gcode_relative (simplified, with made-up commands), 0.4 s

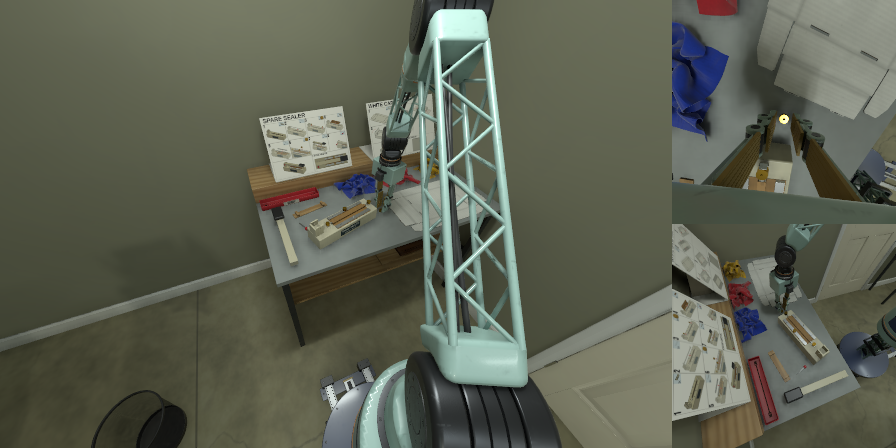R 783 -353 39, 0 0 -100, -96 -27 0, 30. Camera 55 180 792, 65 -26 -71, -37 -93 0

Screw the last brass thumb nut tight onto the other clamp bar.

G91 G1 X-0.1 Y0.6 Z-9.5
